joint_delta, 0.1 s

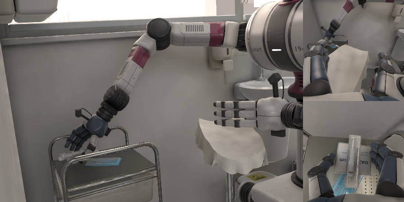R joints 122 33 30 76 46 20 -6, 812 -358 738, 68 -6 -73, 8 -99 15, 87, tips 0 -56 145, 23 49 147, 0 49 147, -23 56 146. L joints 120 63 42 128 39 -32 -69, 446 70 899, 9 -99 -7, -100 -8 -6, 126, tips 0 76 145, 23 -74 147, 0 -74 147, -23 -74 147. Torso joints 110. Camera 998 715 1092, -41 -90 -18, -90 42 -8

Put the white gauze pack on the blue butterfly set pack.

R499532559594463659581499t500502500i500501500m500501500r500493501 L498499500499501500499500
